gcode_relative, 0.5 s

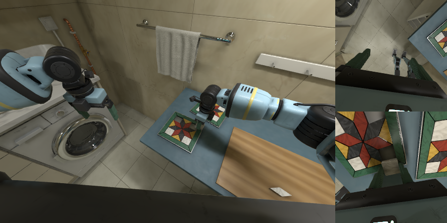R 541 -154 840, 0 -1 -100, 85 -53 0, 42. L 432 287 1011, 0 0 -100, 0 -100 0, 110. Base. Camera 171 5 1353, 66 4 -75, 7 -100 0

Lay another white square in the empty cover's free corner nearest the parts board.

T1 G91 G1 X9.9 Y21.6 Z-8.5 A0.3 B0.3 C2.9 S35.8
